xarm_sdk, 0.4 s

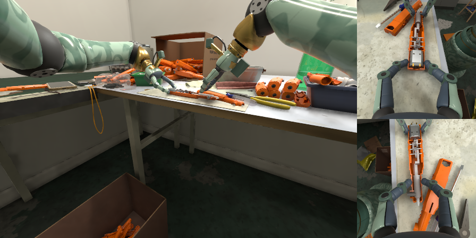R 450 177 28, 2 59 -80, 100 -3 -1, 13, tips 0 -12 96, 0 12 97. L 454 282 13, -3 -81 -58, -100 4 0, 21, tips 0 16 96, 0 -16 96. Head 32 23. Camera 119 49 96, 78 48 -39, 52 -85 0
right.set_servo_cartesian([449.5, 176.6, 28.4, -179.6, -36.4, 87.8])
right.set_gripper_position(135)
right.move_thumb(0.0, -12.2, 96.1)
right.move_index(0.0, 11.9, 96.6)
left.set_servo_cartesian([453.5, 282.0, 12.6, 179.8, -54.6, -92.0])
left.set_gripper_position(215)
left.move_thumb(0.0, 16.0, 96.0)
left.move_index(0.0, -15.9, 96.3)
head.move(31.6, 23.0)

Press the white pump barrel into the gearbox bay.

right.set_servo_cartesian([449.2, 175.7, 30.0, -179.6, -36.4, 87.8])
right.set_gripper_position(134)
right.move_thumb(0.0, -12.3, 96.1)
right.move_index(0.0, 11.5, 96.6)
left.set_servo_cartesian([453.5, 282.1, 12.7, 179.8, -54.6, -92.0])
left.set_gripper_position(63)
left.move_thumb(0.0, 4.1, 91.6)
left.move_index(0.0, 2.0, 89.1)
